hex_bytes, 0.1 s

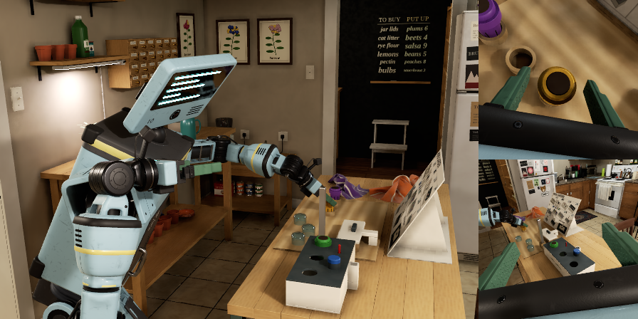R -93 287 1082, 77 7 63, 63 -15 -76, 110. L 328 635 1857, 70 69 19, 25 1 -97, 72. Base. Camera 703, -1 24 97, 100 2 0

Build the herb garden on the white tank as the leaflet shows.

8008008008008008000007FB80C80480080080095C800800800
